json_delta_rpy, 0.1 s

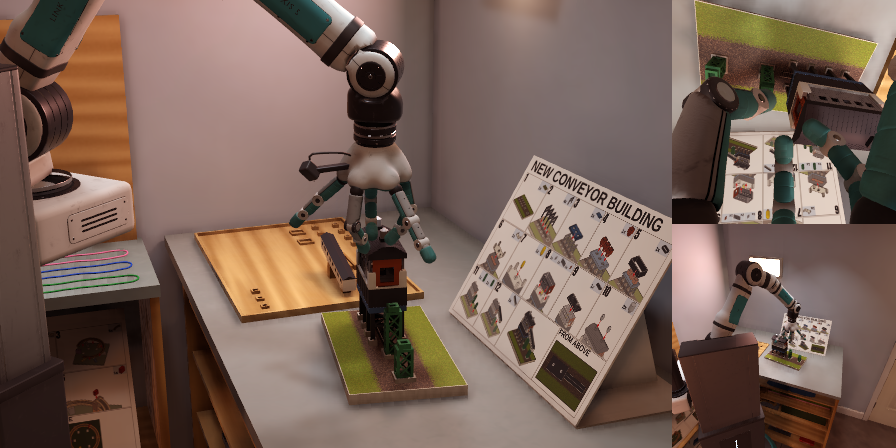R 284 -461 203, 7 6 -100, 100 -3 7, 34, tips 0 -24 146, 112 -36 129, 15 20 146, -15 21 146, -112 -37 130. Base. Camera -912 -1141 661, 81 50 -30, 52 -85 -2

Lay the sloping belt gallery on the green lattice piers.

{"arm": {"position": {"x": 4.8, "y": 6.9, "z": 2.3}, "rotation": {"roll": 0.7, "pitch": 0.7, "yaw": -6.2}, "grip": 0.23, "middle": {"middle_x": 0.2, "middle_y": 1.1, "middle_z": 0.3}}}
